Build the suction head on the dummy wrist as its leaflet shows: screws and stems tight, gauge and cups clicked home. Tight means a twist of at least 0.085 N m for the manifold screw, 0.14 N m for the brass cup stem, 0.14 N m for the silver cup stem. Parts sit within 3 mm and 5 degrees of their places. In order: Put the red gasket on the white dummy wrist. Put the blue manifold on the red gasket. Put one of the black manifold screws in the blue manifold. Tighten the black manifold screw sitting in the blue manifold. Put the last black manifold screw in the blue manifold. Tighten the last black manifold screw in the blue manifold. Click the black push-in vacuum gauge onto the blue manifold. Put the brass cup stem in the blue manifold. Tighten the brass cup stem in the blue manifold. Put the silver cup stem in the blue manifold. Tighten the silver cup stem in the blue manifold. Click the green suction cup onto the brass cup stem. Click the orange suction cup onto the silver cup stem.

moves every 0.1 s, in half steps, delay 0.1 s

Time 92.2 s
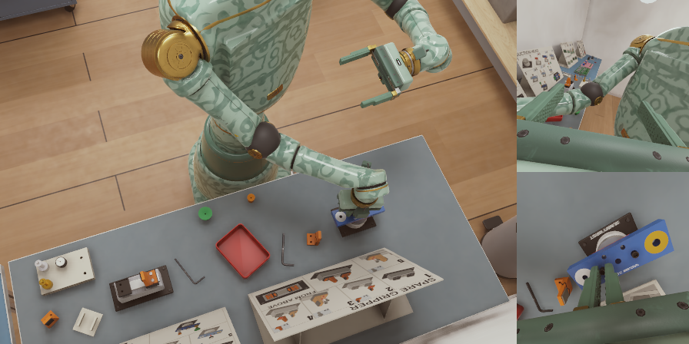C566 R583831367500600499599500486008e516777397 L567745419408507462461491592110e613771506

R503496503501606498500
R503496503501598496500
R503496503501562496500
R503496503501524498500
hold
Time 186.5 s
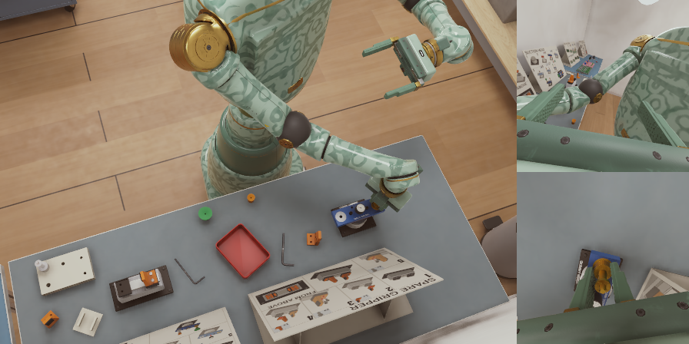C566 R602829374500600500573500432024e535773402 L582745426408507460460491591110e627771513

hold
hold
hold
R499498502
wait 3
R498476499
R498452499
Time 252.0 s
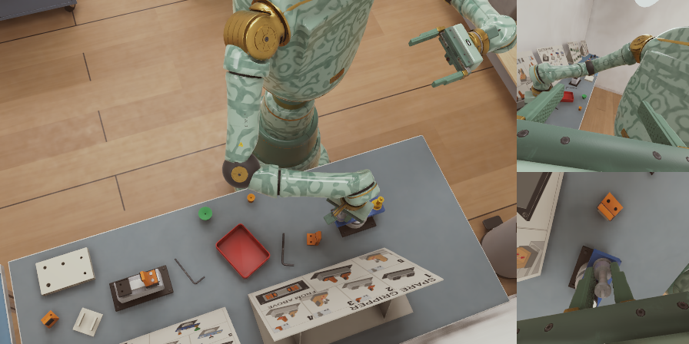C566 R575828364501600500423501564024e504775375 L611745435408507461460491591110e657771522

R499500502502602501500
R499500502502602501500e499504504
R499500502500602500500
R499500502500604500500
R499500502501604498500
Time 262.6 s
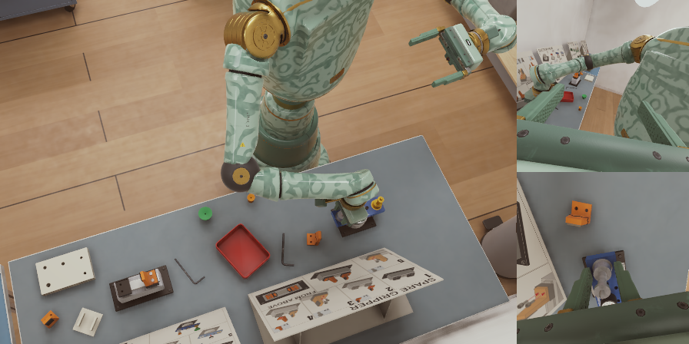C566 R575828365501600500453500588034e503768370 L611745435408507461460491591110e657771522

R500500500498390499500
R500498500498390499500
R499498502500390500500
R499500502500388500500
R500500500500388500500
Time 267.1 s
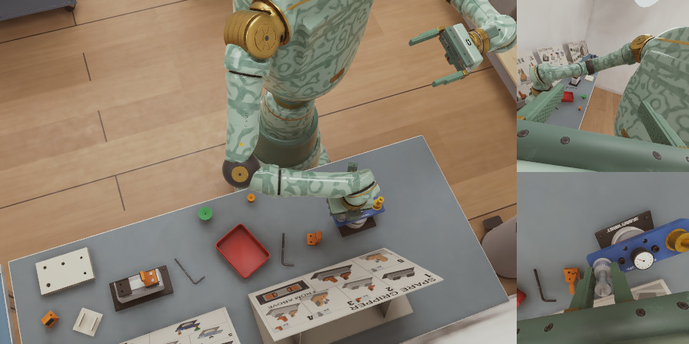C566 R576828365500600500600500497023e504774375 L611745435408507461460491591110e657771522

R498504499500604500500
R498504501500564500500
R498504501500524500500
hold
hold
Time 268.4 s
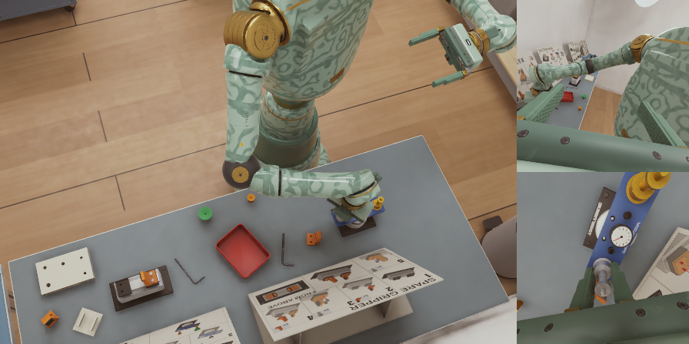C566 R576828365500600500582499443023e504773374 L611745435408507461460491591110e657771522

R498502499500498500500e497484489
R498502501500490500500
R498502501500458500500
R498500501501418498500
R500500500500396500500
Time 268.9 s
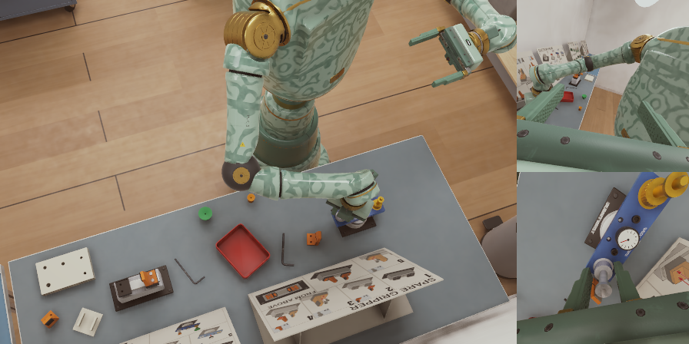C566 R575829365500600500592499462033e504770371 L611745435408507461460491591110e657771522

R500500500500390500500
R500500500500390500500
R500498500500390500500
R500498500500390500500
R500498500500390500500e499504504
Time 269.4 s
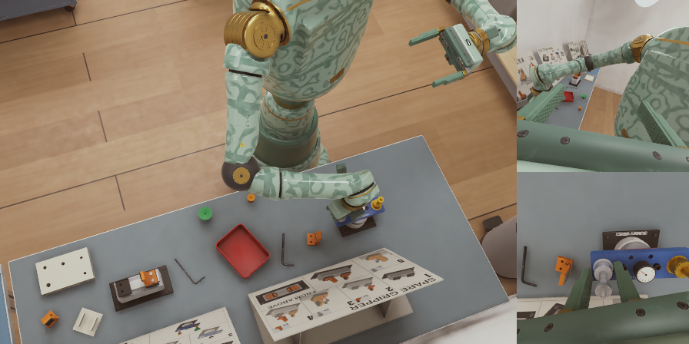C566 R575829365501600500581500559033e503769371 L611745435408507461460491591110e657771522

R498500499500388500500
R499500502500388500500
R499500502498390499500
R499498502498390499500
R498500499500390500500
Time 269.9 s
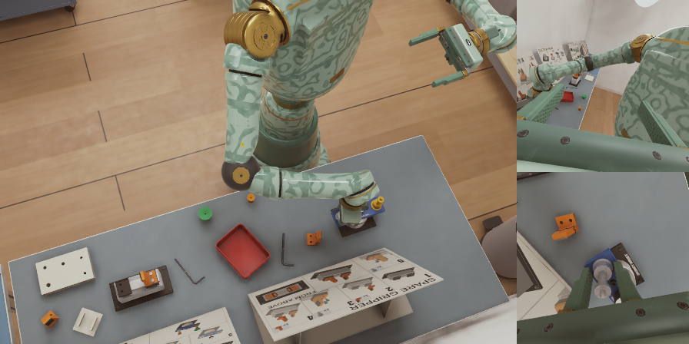C566 R575829365501600500481501598033e503769371 L611745435408507461460491591110e657771522

R500500500500390500500
R500500500500390500500e499504502
R500498500500388500500
R500498500500388500500
R499498502498390499500
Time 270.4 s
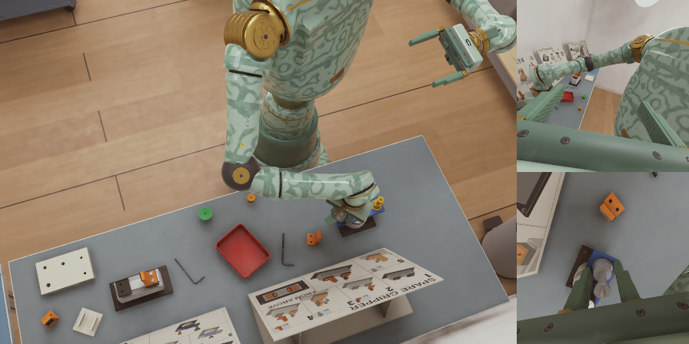C566 R575829364500600500406500534033e504769371 L611745435408507461460491591110e657771522

R499500502498390499500
R500500500500390500500
R500500500500390500500e499504504
R500498500501390498500
R500498500500390500500
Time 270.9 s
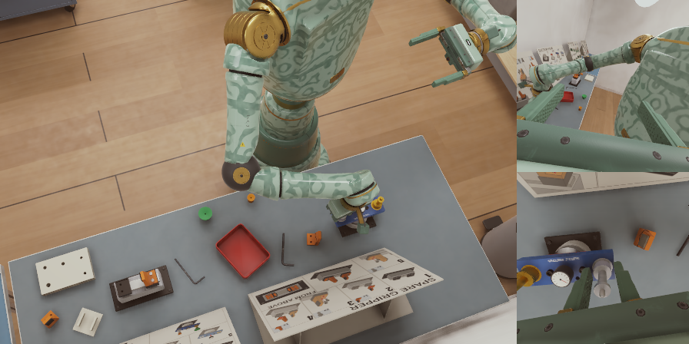C566 R575829365501600500416500446033e504769371 L611745435408507461460491591110e657771522

R498500499500390500500
R499500502500388500500
R499500502500388500500
R500498500501390498500
R500498500500392500480e498512508
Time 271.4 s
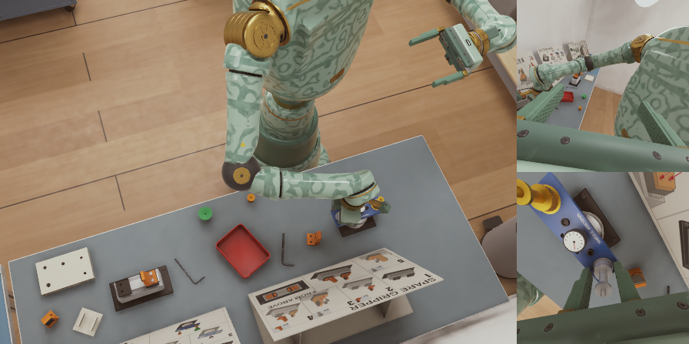C566 R575829365501600500513500401033e504769371 L611745435408507461460491591110e657771522

R498498501498428499500e500520515
R499500502500476500500
R499500502500534500500
R499500502500582500500
R499500502500604500500
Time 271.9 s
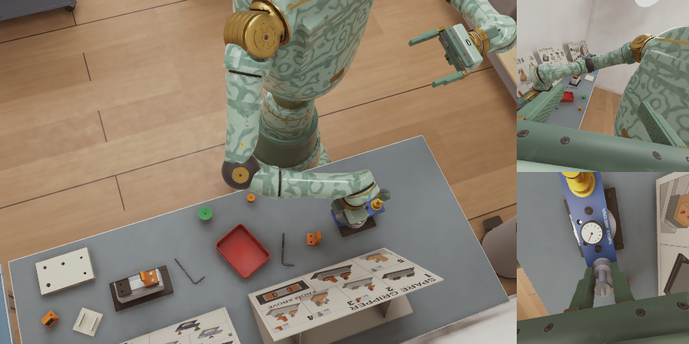C566 R575829364501600500526499404024e504771373 L611745435408507461460491591110e657771522

R499500502500610500500
R499500502500612500500e499506504
R500500500500612500500
R500500500500610500500
R500500500500610500500
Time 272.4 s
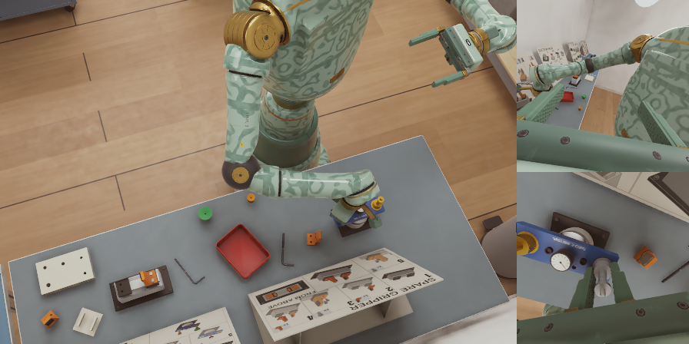C566 R575829365500600500431500427024e504772373 L611745435408507461460491591110e657771522

R498500499501610498500
R498500499501612498500
R498500499500612500500
R498500499502610501500
R498500499502610501500e501506504
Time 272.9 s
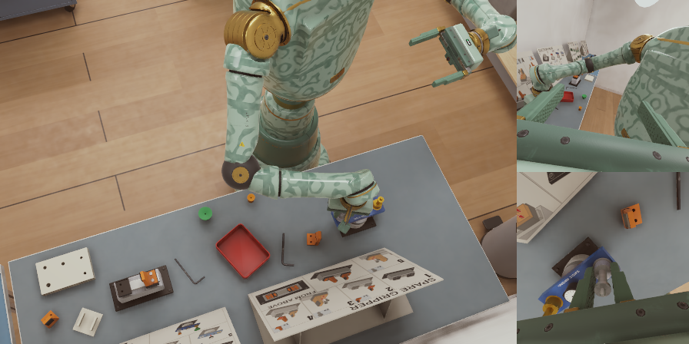C566 R576829365501600500402501522023e503771373 L611745435408507461460491591110e657771522

R498502499500612500500
R498502501500612500500
R498502501500610500500
R498502501502610501500
R498502501502610501500
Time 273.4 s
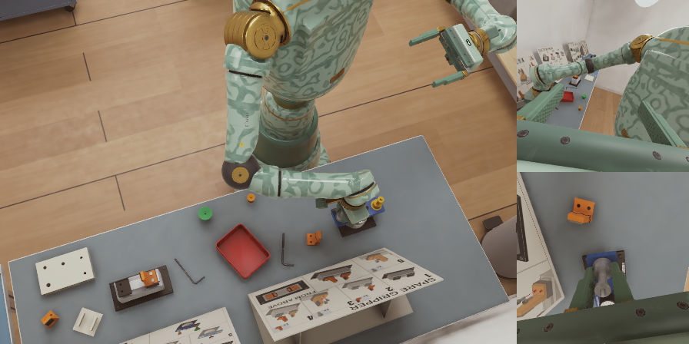C566 R576829364501600500468501595023e503772373 L611745435408507461460491591110e657771522

R498502501501610502500
R498502501501612502500
R498502501500612500500e499506504
R498502501500610500500
R498502501502610501500
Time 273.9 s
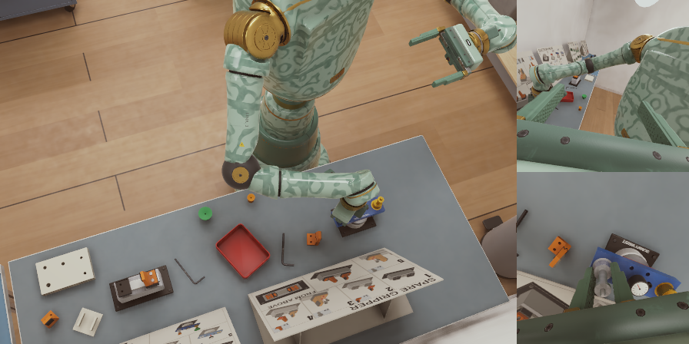C566 R576829364501600499565500576024e504772373 L611745435408507461460491591110e657771522

R498502501502610501500
R498502501502610501500
R498502501500612500500
R498502501500612500500
R498502501500610500500e498506506
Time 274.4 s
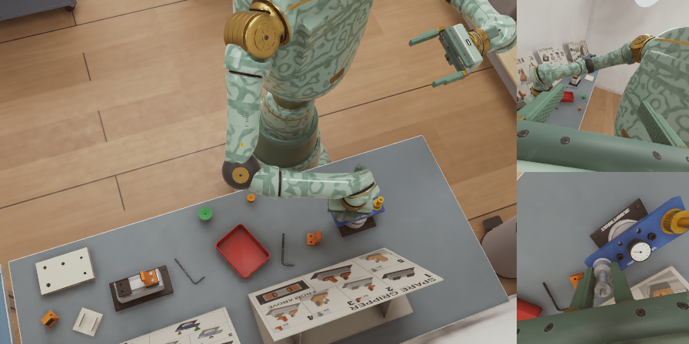C566 R576829364501600499599499483024e504772373 L611745435408507461460491591110e657771522

R498502501500578500500
R499502502501534498500
hold
hold
R500500500500500500500
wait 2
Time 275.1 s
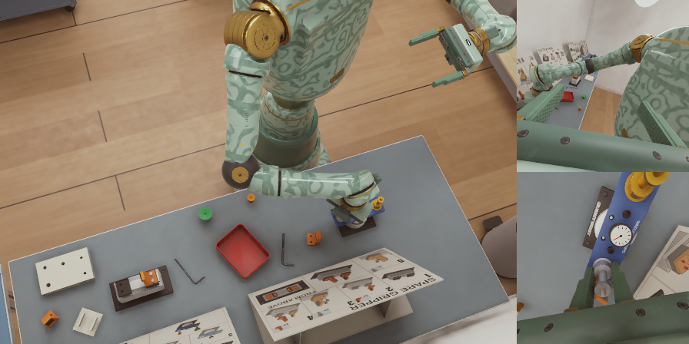C566 R575829364501600500581499441024e504773374 L611745435408507461460491591110e657771522

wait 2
R499500502500492500510
R499500502500480500500
R499500502500448500500
R500500500500416500500
R500498500500400500500
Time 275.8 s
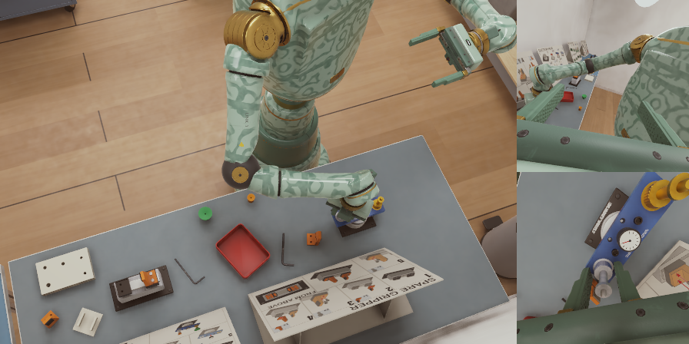C566 R575829365501600500594499465034e504773374 L611745435408507461460491591110e657771522

R498498499500396500500
R498498499500396500500
R499500502500396500500e499504504
R499500502500396500500
R500500500500396500500
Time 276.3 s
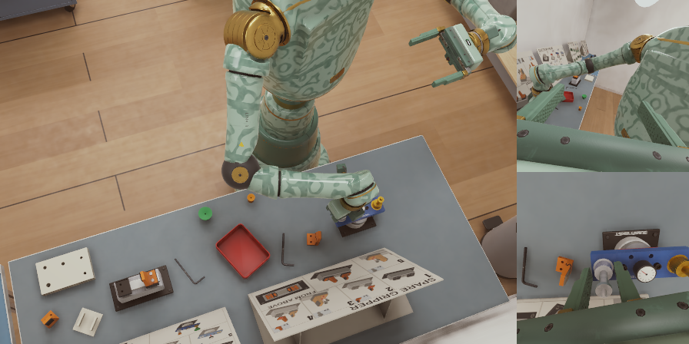C566 R575829365501600500582499557034e503772373 L611745435408507461460491591110e657771522

R500500500500396500500
R500500500498396499500
R500498500498396499500
R499498502500396500500e499504502
R499500502500396500500
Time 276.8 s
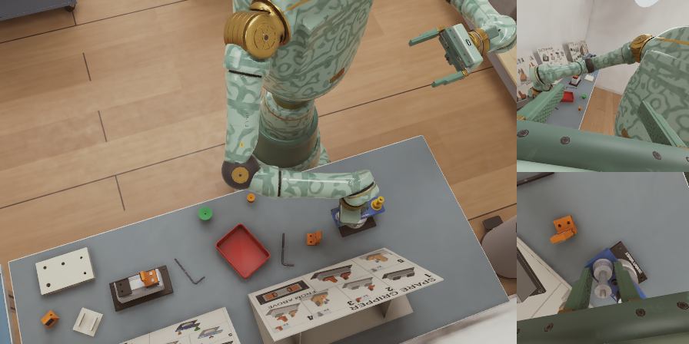C566 R575829364501600500499500600034e503772373 L611745435408507461460491591110e657771522

R498500499500396500500
R499498498500398500500
R500500500500398500500
R499500502498396499500
R499500502498396499500
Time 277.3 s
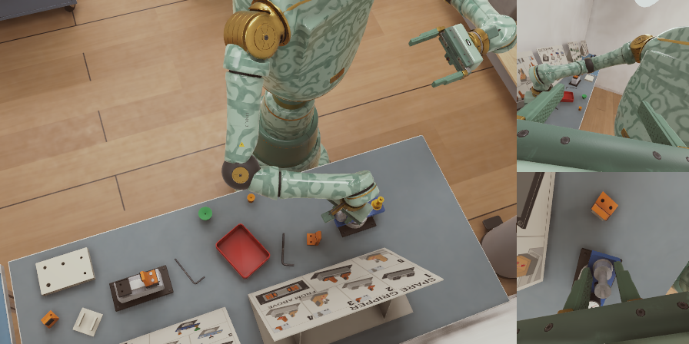C566 R575829364501600500418500557034e504772373 L611745435408507461460491591110e657771522

R500498500500396500500e499504504
R500498500500396500500
R499500502500396500500
R500500500500396500500
R498500499500396500500
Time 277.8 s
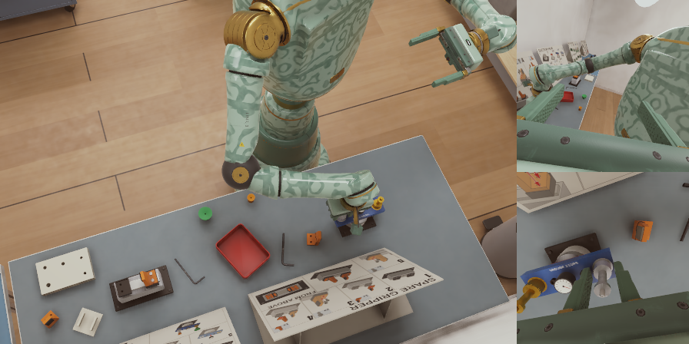C566 R575829365500600500407500464034e504772373 L611745435408507461460491591110e657771522

R498500499498396499500
R499498502499398498500
R499498502501398498500
R500500500500396500500e501504502
R500500500500404500480
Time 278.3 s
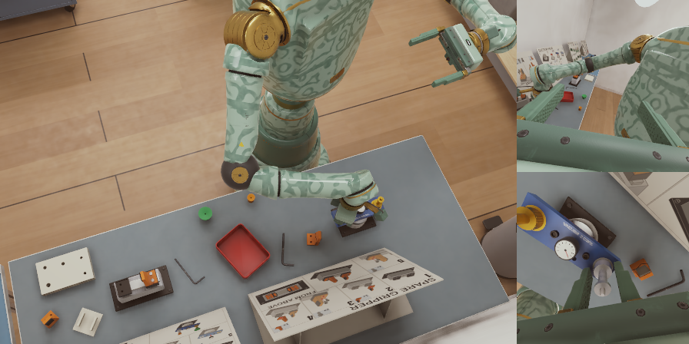C566 R575829365501600500476500403034e503771373 L611745435408507461460491591110e657771522

R499500502500444500500
R499498502500494500500
R499498502500548500500
R500498500500586500500
R500498500500600500500
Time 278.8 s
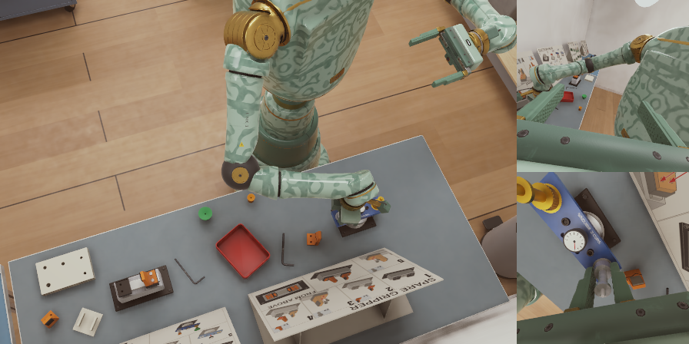C566 R575829365501600500486500401023e503772373 L611745435408507461460491591110e657771522

R500498500500602500500
R500498500500604500500e501504504
R500498500500604500500
R498498499500602500500
R498500499502602501500
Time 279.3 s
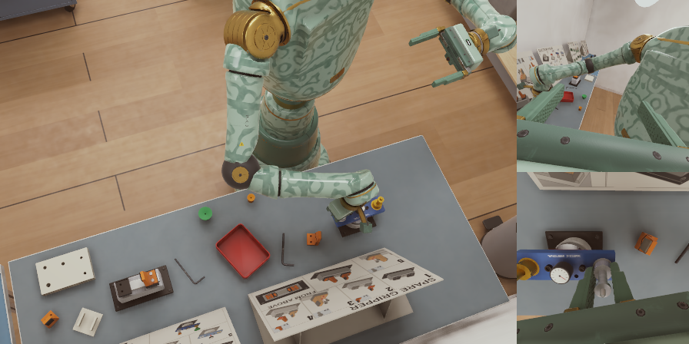C566 R576829365501600499411500454023e503772373 L611745435408507461460491591110e657771522

R498500499502604501500
R498500499500604500500
R498500499500602500500
R498500499500602500500
R498500499500604500500e499506504
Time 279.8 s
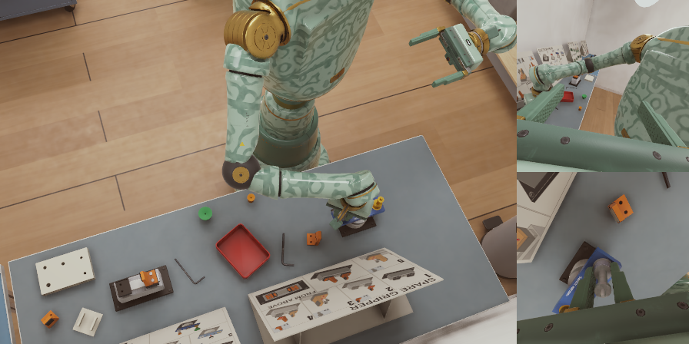C566 R576829365501600500411501546023e504772373 L611745435408507461460491591110e657771522

R498500499500604500500
R498500501500604500500
R498500501500604500500
R498500501500602500500
R498500501500602500500
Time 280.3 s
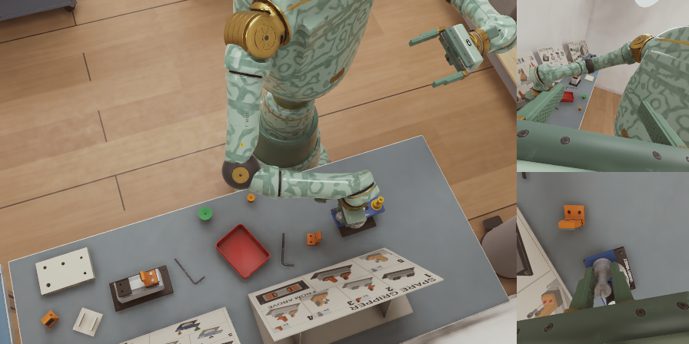C566 R576829364501600500487500599023e504772373 L611745435408507461460491591110e657771522

R498500501502604501500
R498500501502604501500
R498500501500602500500e499504504
R498500501502604501500
R498500501502604501500
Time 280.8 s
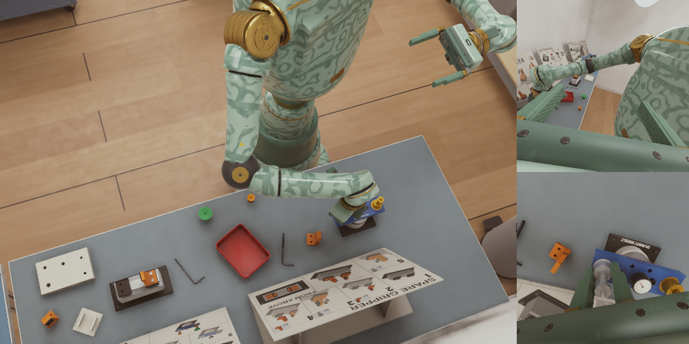C566 R575829365501600499573500568024e503772374 L611745435408507461460491591110e657771522

R500500500500606500500
R499498498500606500500
R498498499500598500500
R498498499500562500500
R498500499500524500500
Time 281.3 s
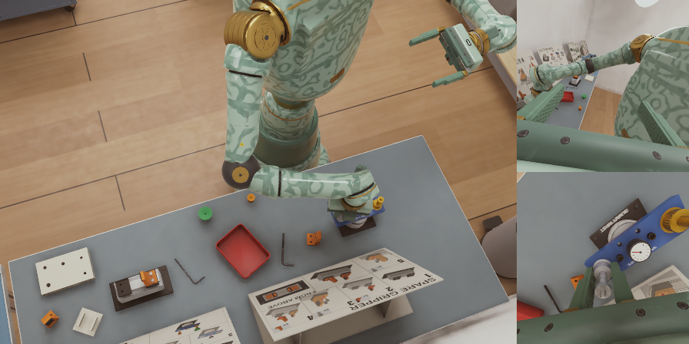C566 R576829365501600500599499485024e504772373 L611745435408507461460491591110e657771522

hold
hold
R498500499500500500510
hold
hold
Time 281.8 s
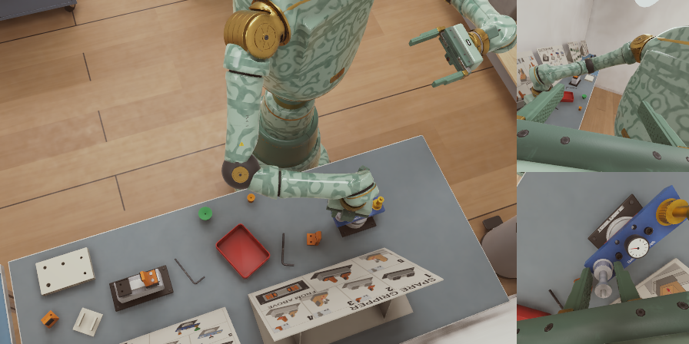C566 R575829364501600500598499481034e503772373 L611745435408507461460491591110e657771522

hold
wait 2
R499472502
R499444502
R500432500e501476484
R498436499499498502500
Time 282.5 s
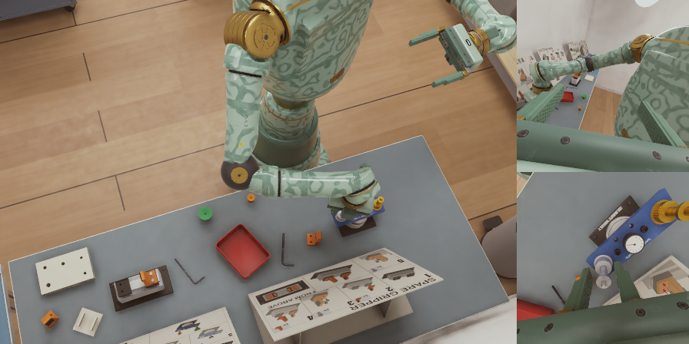C566 R575824365501600500598499481034e503770372 L611745435408507461460491591110e657771522

R483444495499488504500
R462456486498474508500
R434472478496454513500
R410488474497436518500
R395502474499428523500
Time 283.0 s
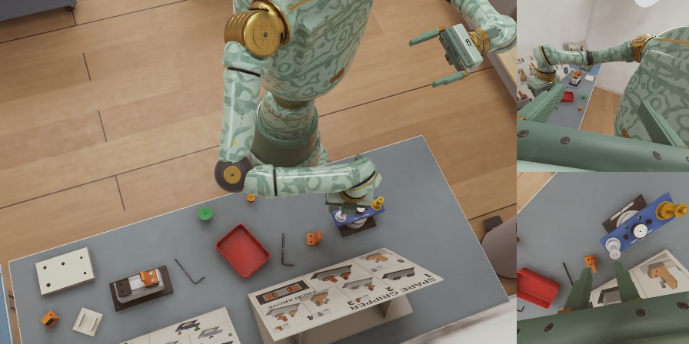C566 R568810362496600497600504500034e498762367 L611745435408507461460491591110e657771522

R391512479501426525522e432488511
R390518485503426526500
R390520489504426526500
R390520496508430528500
R391522502510432528500
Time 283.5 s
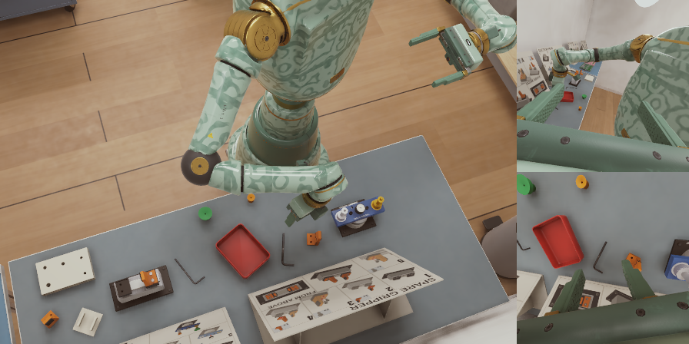C566 R539813357479597489575523562056e479757370 L611745435408507461460491591110e657771522

R391524506512434529500
R392526511515436527500
R393526515515440527500
R396526518517442528500
R399530523518444529500
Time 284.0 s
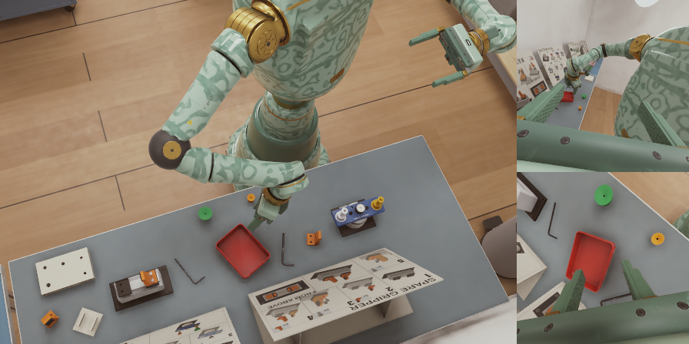C566 R510820359464591482519526595056e463746375 L611745435408507461460491591110e657771522

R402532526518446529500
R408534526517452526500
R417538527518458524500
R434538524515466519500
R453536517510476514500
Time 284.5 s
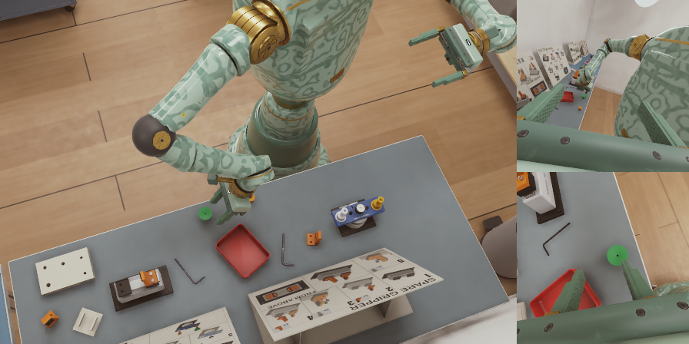C566 R485829365451584476468509594056e456738378 L611745435408507461460491591110e657771522

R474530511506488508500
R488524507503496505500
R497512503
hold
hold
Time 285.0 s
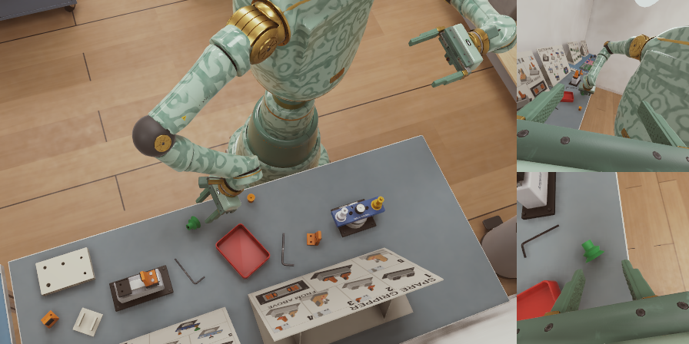C566 R478837367448581474457501590056e456742379 L611745435408507461460491591110e657771522

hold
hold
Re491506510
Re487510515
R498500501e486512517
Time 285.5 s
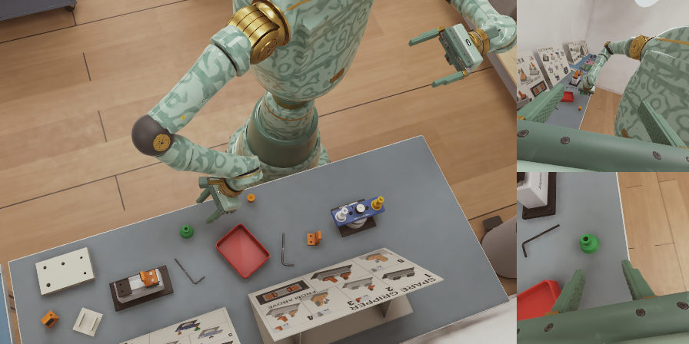C566 R478837367448581475457501590056e455742380 L611745435408507461460491591110e657771522

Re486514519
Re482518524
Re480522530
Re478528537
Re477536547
